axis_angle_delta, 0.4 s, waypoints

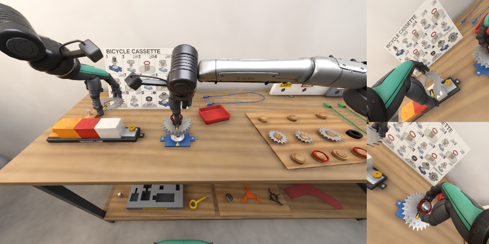R 491 24 1003, 1 0 -100, 100 8 1, 38, tips 15 18 124, 24 71 125, 7 70 125, -10 42 57, -22 41 52. L 497 241 1057, 1 1 -100, -100 9 -1, 83, tips 14 4 124, 24 -94 125, 6 -94 125, -10 -43 56, -22 -42 51. Base. Head 0 33. Camera 157 0 1274, 74 0 -67, 0 -100 0

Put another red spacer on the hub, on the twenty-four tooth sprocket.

right position: 0.0 0.0 -0.2; rotation: -0.66 -0.19 0.73 0.7; gripper: 2.3; thumb: 0.0 0.8 -0.1; index: 0.0 -0.3 -0.1; middle: 0.0 -0.3 -0.1; ring: 0.0 0.0 0.1; little: 0.1 -0.1 0.1
left position: 0.0 0.0 0.0; gripper: 6.9; thumb: 0.0 -0.7 0.1; index: 0.0 0.4 0.1; middle: 0.0 0.4 0.0; ring: 0.1 0.0 0.1; little: 0.0 0.0 0.0
